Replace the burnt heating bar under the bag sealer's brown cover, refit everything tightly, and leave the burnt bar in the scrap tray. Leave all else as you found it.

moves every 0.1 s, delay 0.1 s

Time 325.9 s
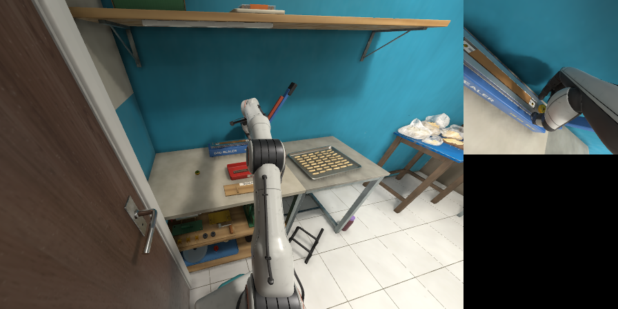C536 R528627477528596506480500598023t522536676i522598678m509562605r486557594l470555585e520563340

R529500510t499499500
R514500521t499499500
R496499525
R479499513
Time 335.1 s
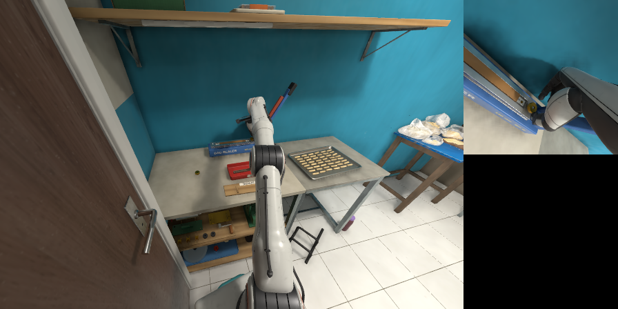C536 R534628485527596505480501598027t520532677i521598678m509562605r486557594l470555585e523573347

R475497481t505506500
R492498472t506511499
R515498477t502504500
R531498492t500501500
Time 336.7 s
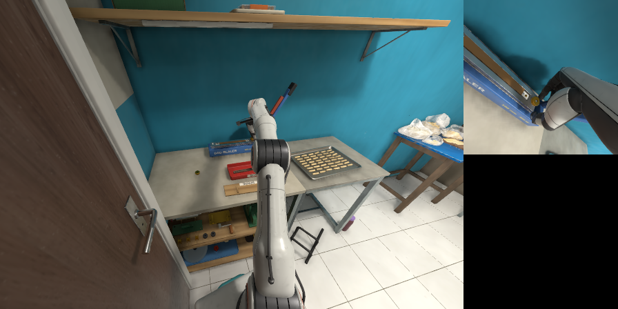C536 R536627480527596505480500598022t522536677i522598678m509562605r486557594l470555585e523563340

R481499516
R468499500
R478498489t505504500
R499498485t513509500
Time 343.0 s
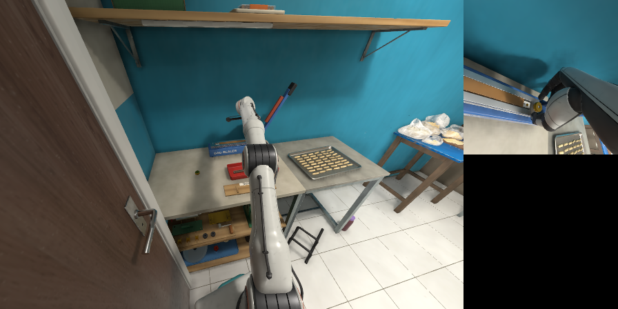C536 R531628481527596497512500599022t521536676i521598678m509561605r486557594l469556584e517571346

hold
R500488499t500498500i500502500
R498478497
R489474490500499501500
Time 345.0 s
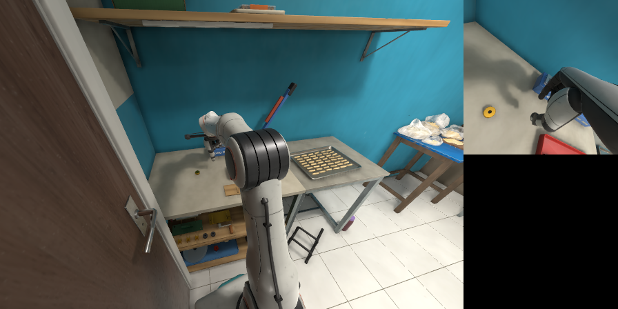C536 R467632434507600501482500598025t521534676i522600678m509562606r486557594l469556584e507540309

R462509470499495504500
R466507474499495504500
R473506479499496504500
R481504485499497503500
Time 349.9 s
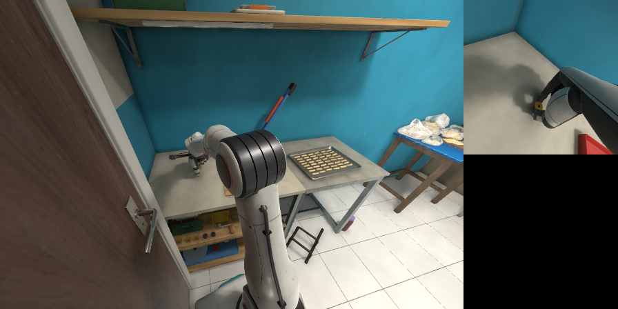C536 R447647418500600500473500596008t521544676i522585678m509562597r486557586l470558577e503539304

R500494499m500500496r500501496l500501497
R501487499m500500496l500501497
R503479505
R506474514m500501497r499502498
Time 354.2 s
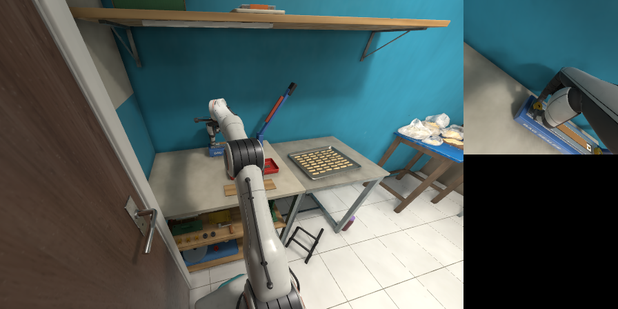C536 R466627468500600500472500596009t522544676i522585678m509564588r486561580l469559572e504561336

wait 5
Rt501516496i502485495
Rt501506499i501494499
Rt500499500i500501500
Rt500499500
Rt500499500i500502500
Rt500498500i499502500
Rt500495500i499506500m500499502r500499501l500499501
Rt500491500i499510500m500499507r500496504l501498505
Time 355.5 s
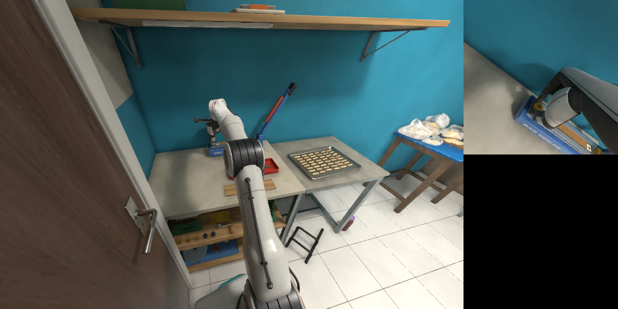C536 R466627468500600500472500596013t522541677i522588678m509564588r486561580l469559572e504561336

Rt500494500i500508500m500496508r500496506l500498504
Rt500498500m500499510r500498508l501498508
Rm500500505l500499505
Rm500500504r500500504l500500504
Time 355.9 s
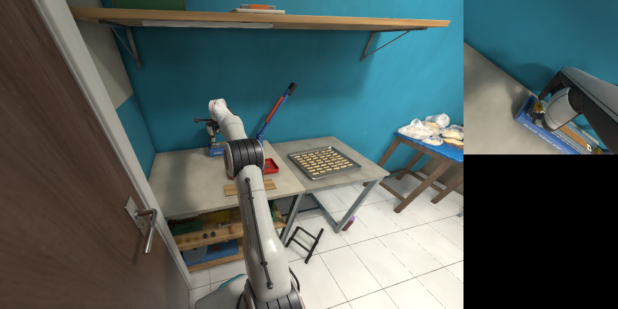C536 R466627468500600500472500596023t522534677i521597678m509560597r486557586l469557578e504561336

Rt500501500m499500503r500500503l501500502
Rm499500503r500500503l501500502
Rm500500503r500500503l501500502
Rm500501503r500500503l500500502
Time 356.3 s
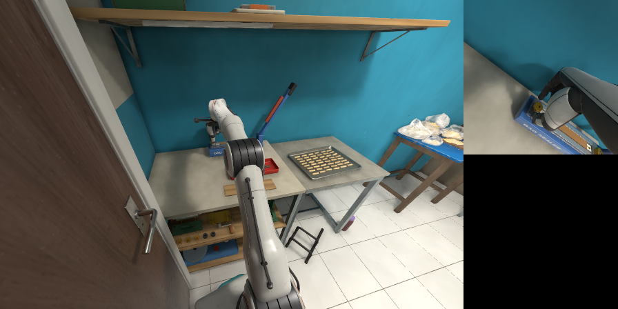C536 R466627468500600500472500596022t522535677i522598678m509561602r486557592l470556583e504561336

Rm500501503l500499502
R500499498
R495500490
R491500482l501500500
R506498489
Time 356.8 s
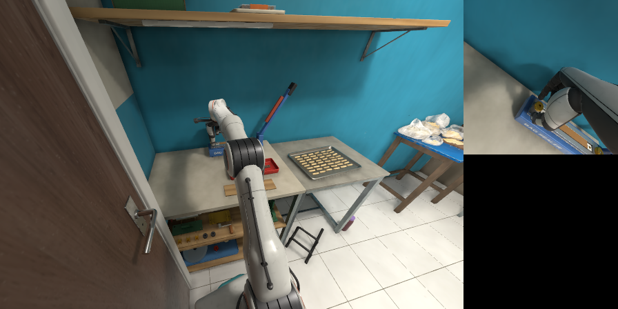C536 R465627466500600500472500596023t522536677i522598678m509561605r486557594l469555585e504560335

R526499505
R523500521
R505500530i499496499
R482500519
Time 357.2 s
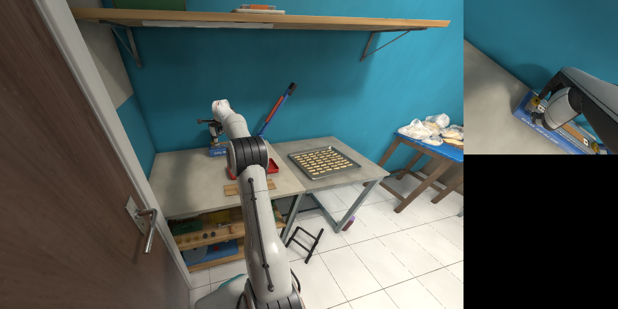C536 R471627467500600500472500596023t522536677i522598679m509562605r486557594l470555585e506560336

R468500500
R474498481
R491499469t509510499
R516498476t503506499
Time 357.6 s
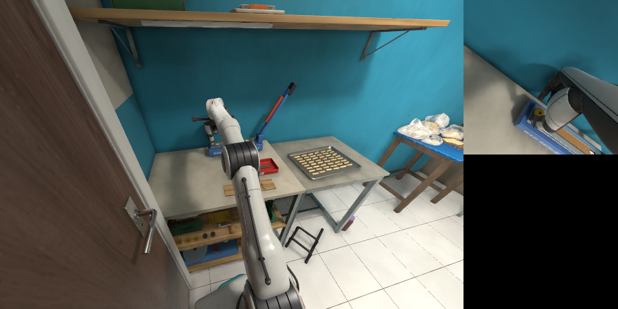C536 R462627469500600499471501596027t519532677i521597678m509562605r486557594l470555585e502565339

R533498495t500501500
R528500516
R511500529i500495499
R487500524
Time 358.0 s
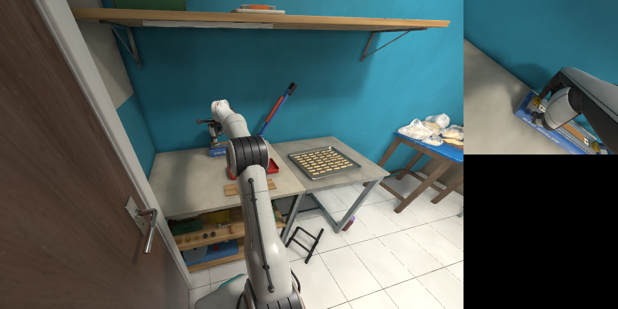C536 R471627467500600501472499596023t522536677i521599678m509562605r486557594l470555585e506559335

R471500505i500499500
R470498486
R484499472t509508500
R508499473t506508499
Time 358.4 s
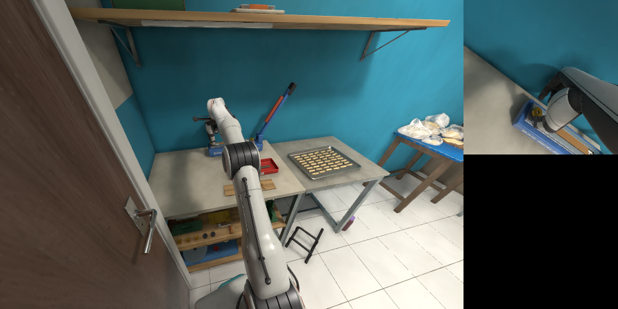C536 R462627470500600499471501596029t517530677i521598678m509562605r486557594l470555585e502565340

R529498489t501502500
R532499509t499500500
R516500525t499499500
R494500527t499499500
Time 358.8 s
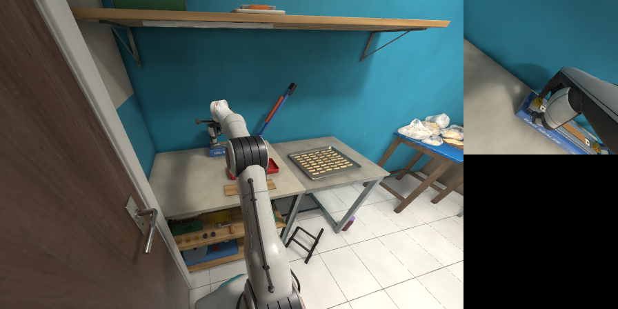C536 R470627466500600501472499596022t522537677i521599678m509562605r486557594l470555585e506558334

R474500512
R468499492
R479498475t507506500
R500498470t508510499
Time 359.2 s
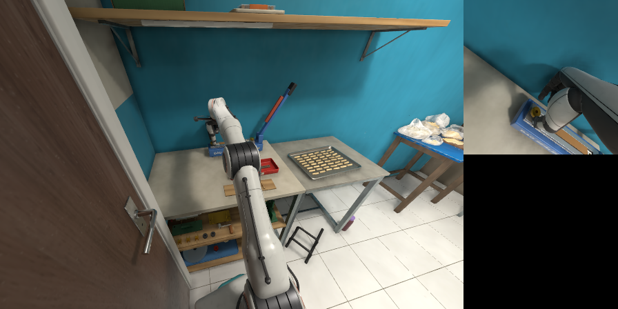C536 R463627471500600499471501596031t515527677i521598678m509562605r486557594l470555585e502566340

R524498483t502503500
R534499502
R521500521t499499500
R502500530i500496499
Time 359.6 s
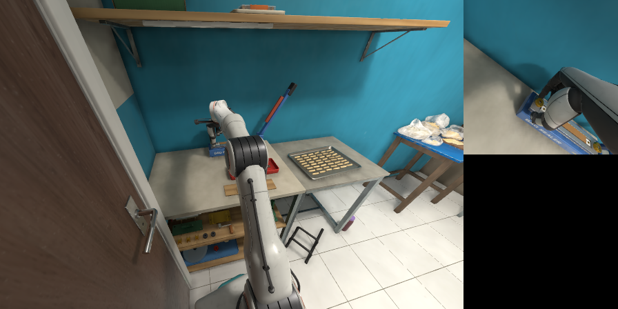C536 R469627465500600501471499596024t522536677i521601679m509562605r486557594l470555585e506557333

R479500517
R467500498
R474498479t504504500
R492499469t509511499
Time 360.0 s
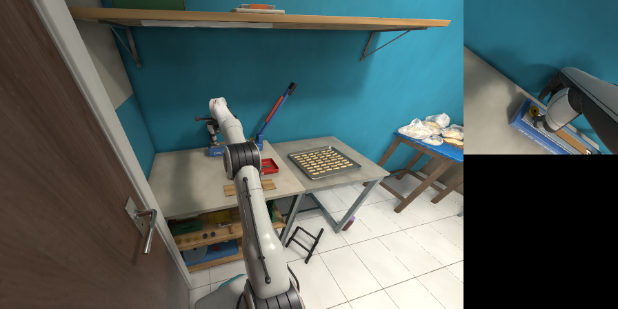C536 R466627472500600499471501596029t514529677i522597678m509562605r486557594l470555585e503567341

R518497478
R534498497t501501500
R526500517t499499500
R508501529
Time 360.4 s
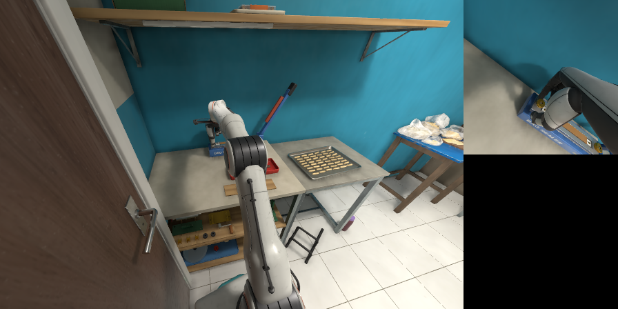C536 R468627464500600501471499596023t523537676i522601678m509562605r486557594l470555585e506557333

R485500522
R470500503
R471498484t502502500
R485498471t509508500
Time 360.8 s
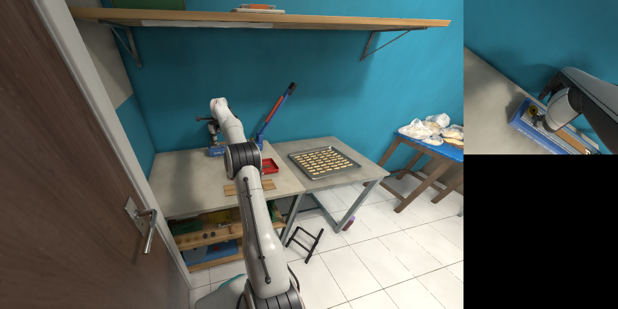C536 R466627472500600499471501596030t513529677i522598678m509562605r486557594l470555585e503567341

R510498474t506508499
R531498490t501502500
R531500511t499500500
R513500526
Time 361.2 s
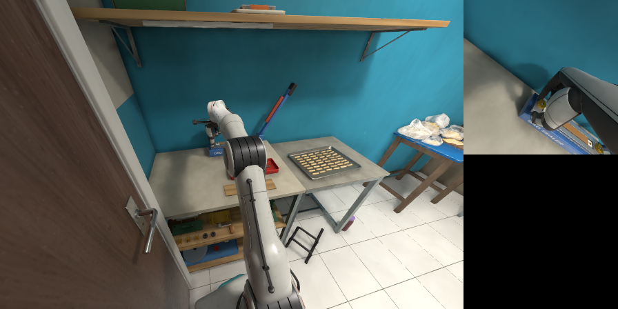C536 R465627464500600501472499596022t523537676i522598678m509562605r486557594l470555585e505557333

R492500526t499499500
R474500509
R469498490
R481498474t507507500
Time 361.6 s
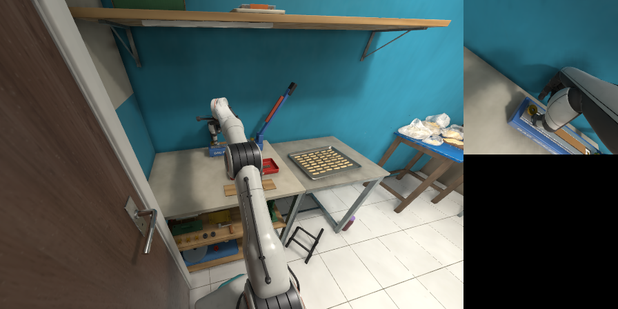C536 R466627472500600499471501596028t515530677i522598678m509562605r486557594l470555585e503567341

R503498471t507510499
R526498485t502503500
R533499504t500499500
R519501522t499499500
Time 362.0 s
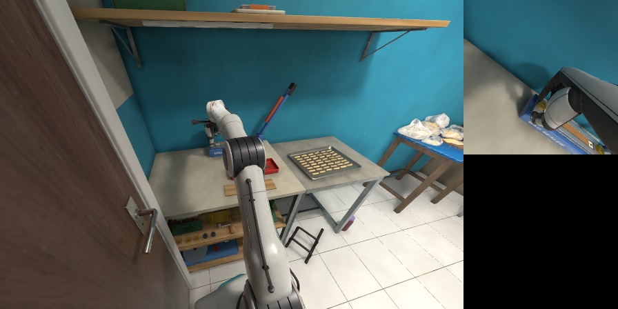C536 R466627464500600501472499596022t522537676i522599678m509562605r486557594l470555585e505557333

R499500529t499499500
R478500516
R467499496
R476498477t505505500
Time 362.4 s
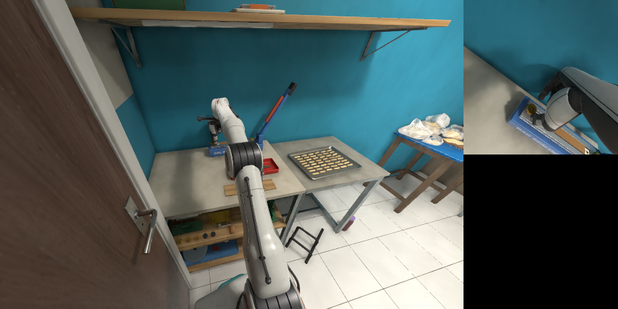C537 R467627473500600499472501596027t516531677i522598678m509562605r486557594l470555585e504567341

R495499468t510511499
R520497479t503505499
R534498499t501501500
R524501519t499499500
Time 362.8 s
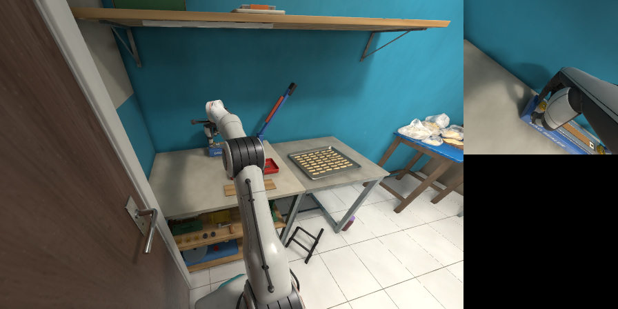C536 R465627464500600501472499596021t523537676i522598678m509562605r486557594l470555585e504557333

R506501529
R483500521t499499500
R469499502
R472498483
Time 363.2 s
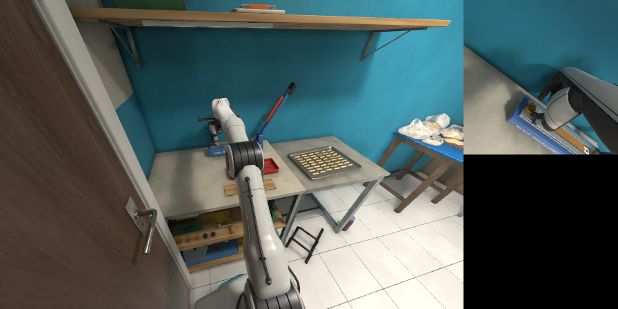C537 R468627472500600499472501596025t518533676i522598678m509562605r486557594l470555585e504567341

R488499469t510509500
R513498475t505507499
R532498492t501502500
R529500513t499500500
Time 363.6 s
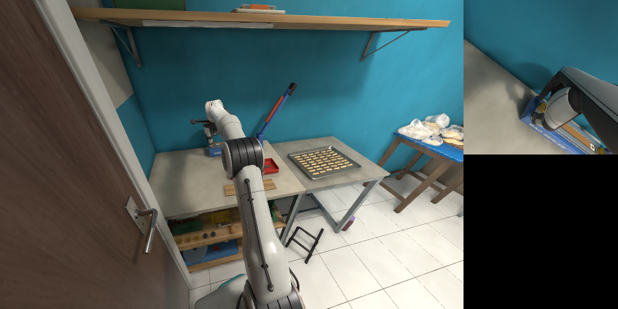C536 R464627464500600501471499596022t523536676i522597678m509562605r486557594l470555585e504557333

R512500527
R490500525
R472500508
R467498494
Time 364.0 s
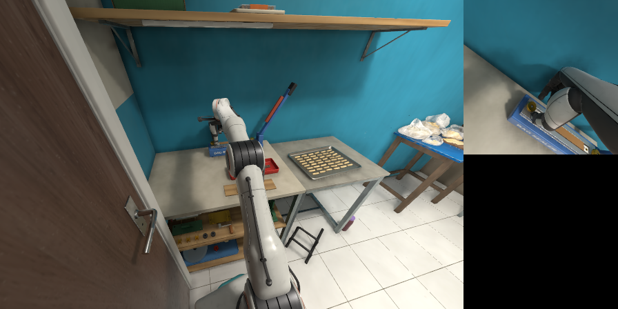C536 R470627471500600500472500596022t522536676i522598678m509562605r486557594l470555585e505566341

R476499493t508507500
R491499498t508512499
Rt503506499
Rt500501500
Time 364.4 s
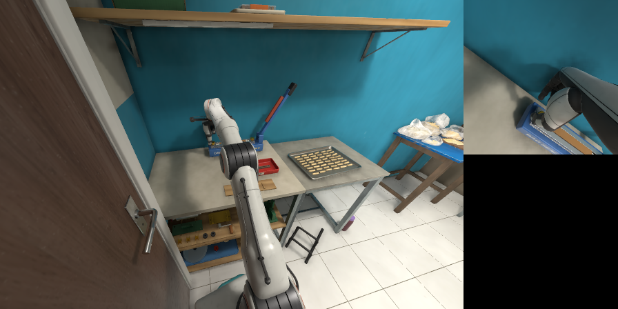C536 R460627471500600500472500596023t522535677i522598678m509562605r486557594l470555585e501567341

Rt498499500
Rt498498500
R501498499
Rt499499500
hold
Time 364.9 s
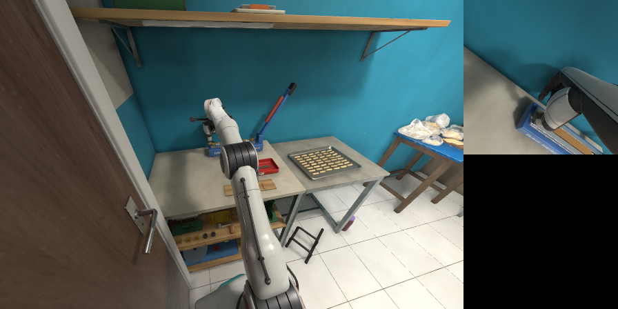C536 R460627471500600500472500596022t522536676i522597678m509562605r486557594l470555585e501567340

R501499499
hold
R501499498
R505499487
R510499473
R521498478
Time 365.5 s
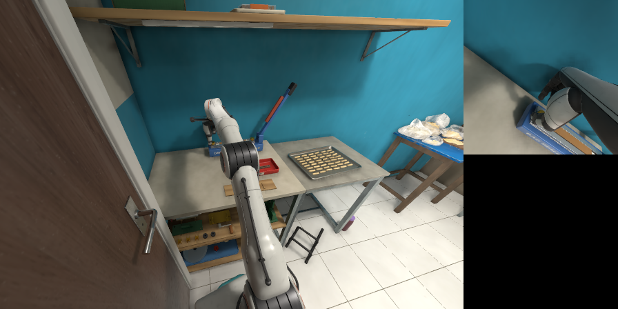C537 R461627469500600500472500596023t521536676i522598678m509562605r486557594l470555585e502564338

R532498496
R525500517
R508501529
R485501522
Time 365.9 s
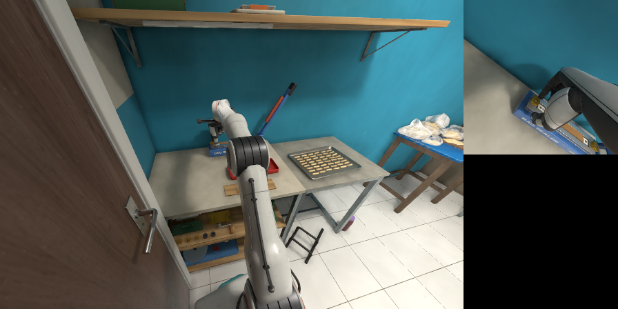C536 R471626467500600501472499596023t521536676i522599678m509562605r486557594l470555585e506559335

R469501504
R471498485
R486498471t509508500
R510498474t506508499
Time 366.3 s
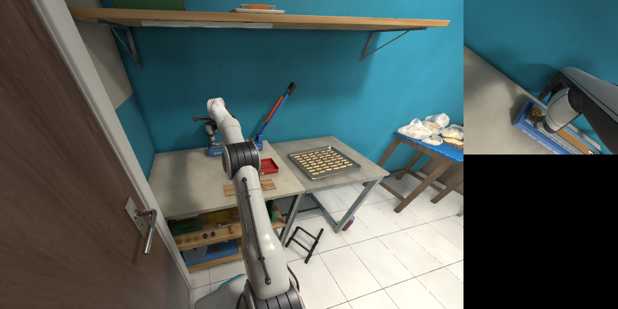C536 R464627471500600499471501596031t514527677i522598678m509562605r486557594l470555585e502565339

R530498491t501502500
R531500511
R515500526
R493500526t499499500
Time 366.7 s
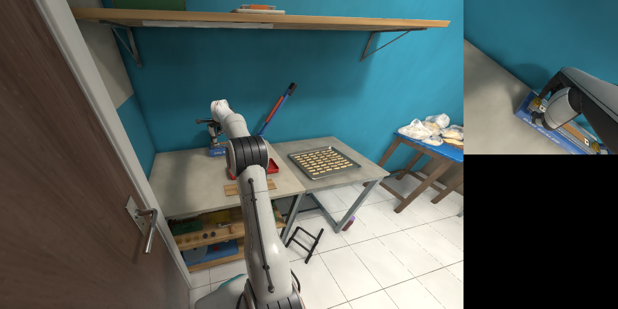C536 R470627466500600501472499596022t522537676i522599678m509562605r486557594l470555585e506558334

R473500510
R468499490
R481498474t507506500
R503499471t508509499
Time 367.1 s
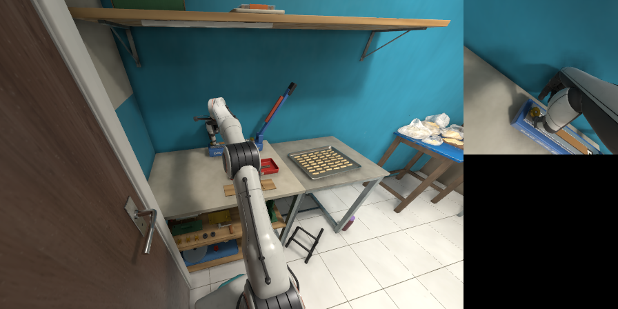C536 R463627470500600499471501596030t516528677i522598678m509562605r486557594l470555585e502566340

R526498485t502503500
R533499505t500501500
R519500522t499499500
R500500529t499499500
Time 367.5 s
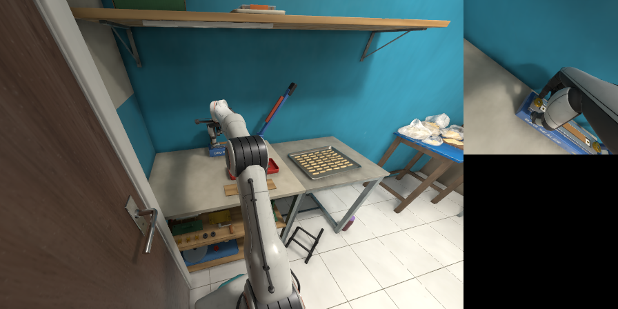C536 R470627465500600501471499596023t522537677i522600678m509562605r486557594l470555585e506557333

R477500516
R467500496
R476498478
R495499469t509510499
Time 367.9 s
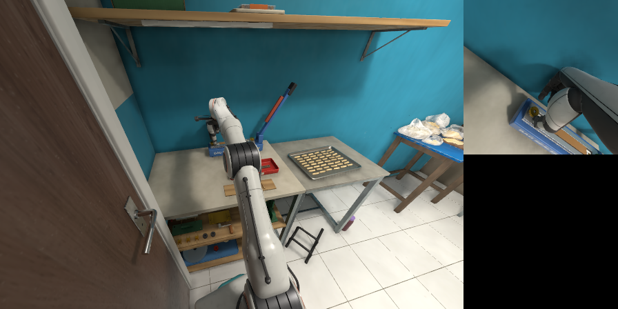C536 R464627471500600499471501596031t514527677i522598678m509562605r486557594l470555585e502567341

R520497479
R534498499t501501500
R524500518t499499500
R506501529
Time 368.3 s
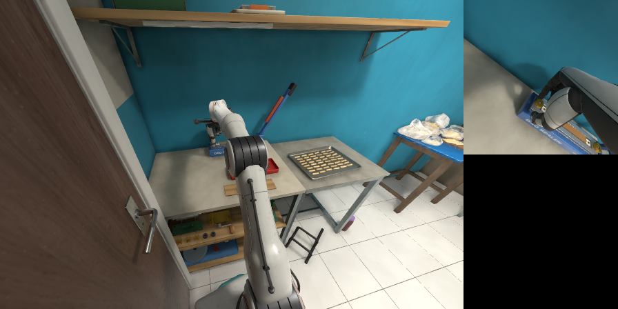C536 R469626465500600501471499596024t522537676i522601678m509562605r486557594l470555585e506557333

R483500521
R469500502
R472498483
R488499469t511507500
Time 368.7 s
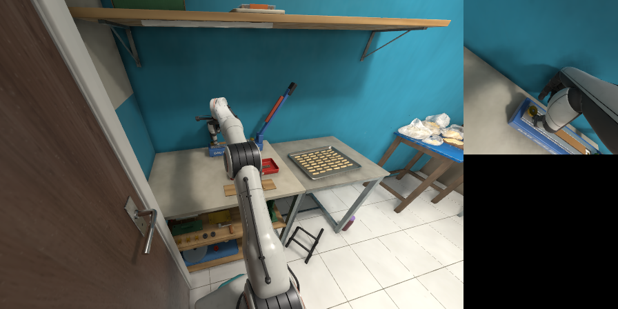C536 R465627472500600500471500596028t512530676i522598678m509562605r486557594l470555585e503567341

R510499474t509507500
R532498493t502502500
R529500513t499500500
R513501527
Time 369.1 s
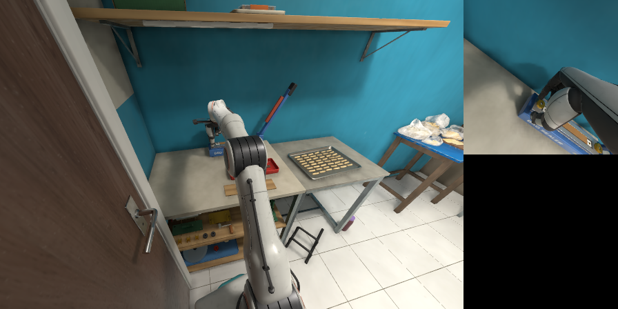C536 R467626464500600501471499596023t523537676i522601678m509562605r486557594l470555585e506557333

R490500525
R473500508
R472499492
R491500486t508506500
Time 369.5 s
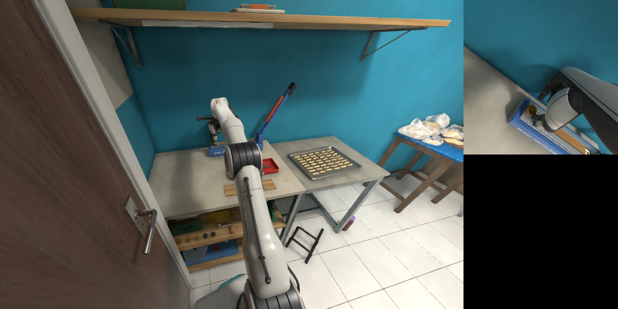C536 R468627472500600499472501596026t518532676i522598678m509562605r486557594l470555585e504567341

R507501487t513509500
R511500493t507507500
Rt501501500
R501499499t498499500
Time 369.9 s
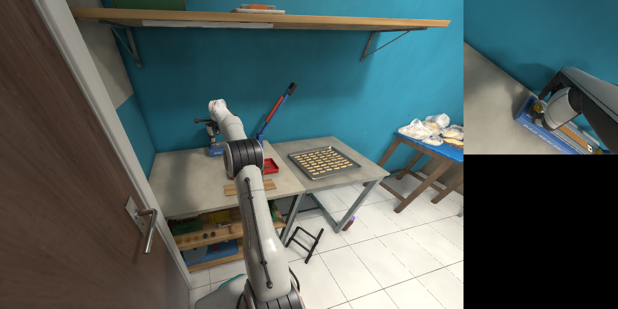C536 R466627468500600500472500596021t523537676i522597678m509562605r486557594l470555585e504561337

hold
hold
Rt499501500
Rt500506500i500494500
Rt500511500i500489500
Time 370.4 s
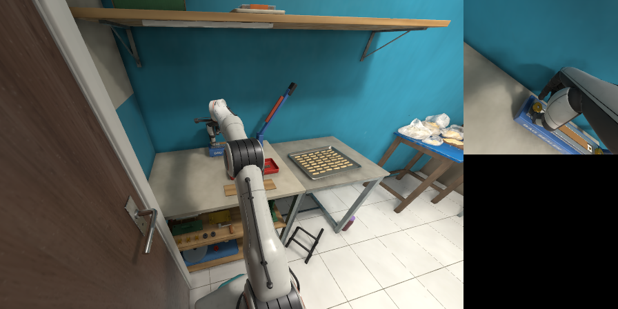C536 R466627468500600500472500596022t522536676i522597678m509562605r486557594l470555585e504561337

Rt500511500i500489500
Rt500500499i500498500
Rt501507497i501496498m500500498r500500498l500500498
Rt502518494i503486494m500500495r500500496l500500496
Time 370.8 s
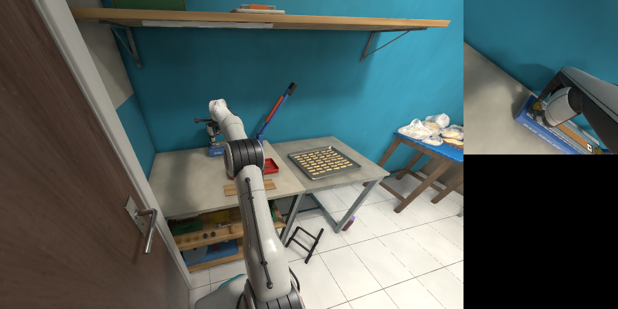C536 R466627468500600500472500596011t521542677i522587678m509562605r486557594l470555585e504561337

Rt503528491i504477491r500500496l501500496
Rm500500495r500500496l501501496
Rt502528491i503478492m500500496r500500496l501501496
Rm500500496r500500496
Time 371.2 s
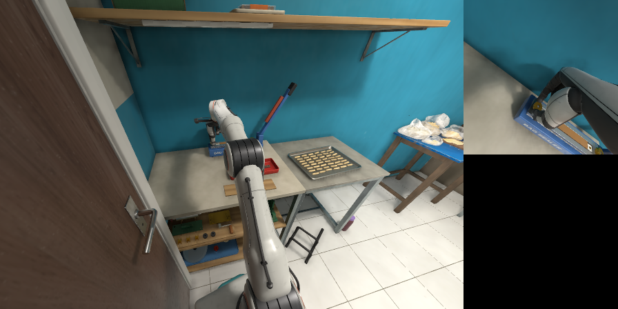C536 R466628468500600500472500596008t522544676i523585676m509562600r486557590l470556580e504561337

Rm500500496r500501496l500501497
Rm500500496r500501496l500501497
Rm500500496r500501496l500501497
R500498500500505500500m500500496r499501496l500501497
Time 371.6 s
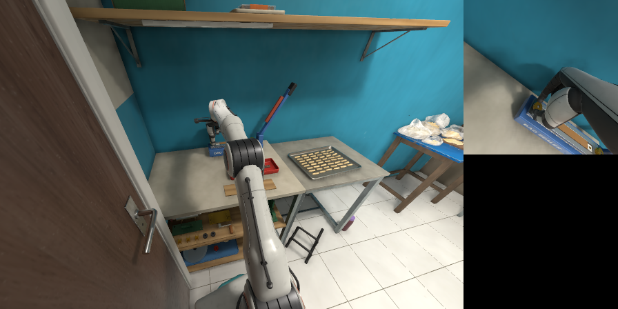C536 R466628468500600500472500596008t522544676i522585676m509562596r486557585l470557577e504561337

R500498500500511500500m500501496
R500498500501513500500
R501498500501514500500m500502498r500502498l500501499
R501498500500513500500
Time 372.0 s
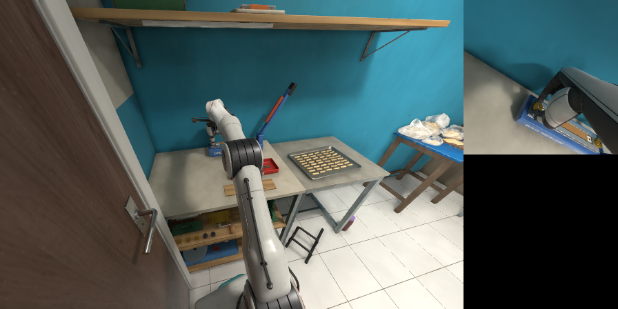C536 R466628468499600500484500599009t519544676i522585676m509563590r486558581l469558573e503561336

R501498500500512499500t507528491r500502499
R501498500500511499500
R502498500500510499500
R502498500500509499500t510528491i503479492r499501499
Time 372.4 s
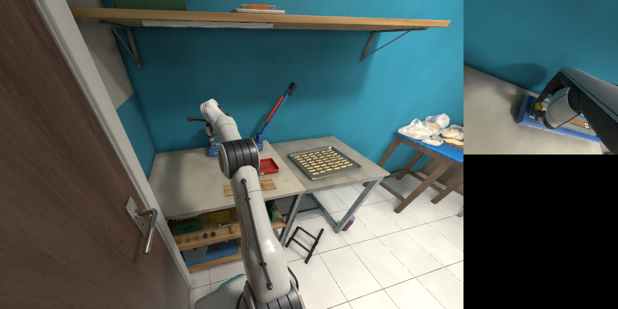C536 R466628468499600500500500600009t516544675i523584676m509564589r486560580l469559572e501561336

R502498500501508499500
R502498500501505500500
Rt512528491
hold
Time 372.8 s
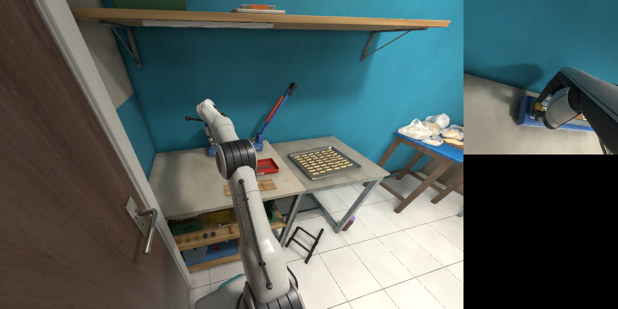C536 R466628468500600500512500599009t516544676i523584676m509564589r485561579l469559572e499562336

R501499499500500500500
hold
hold
Rt513529491i503480493
